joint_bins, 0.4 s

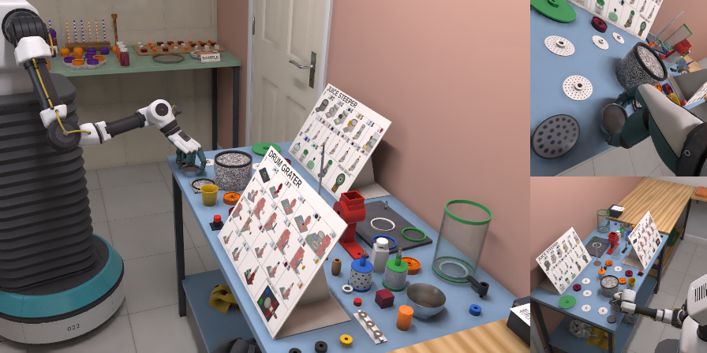R joints 3 28 98 -1 -76 56, 439 -457 22, 0 1 -100, 64 -77 -1, 59, tips 15 9 124, 24 83 126, 6 83 125, -10 40 61, -21 39 55. Torso joints 332. Base. Camera -221 -1973 822, 48 75 -45, 85 -52 4

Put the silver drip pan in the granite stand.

138 137 130 122 90 168 118 128 128 128 128 128 128 128 128 128 128 129 126 128 129 126 128 128 128 128
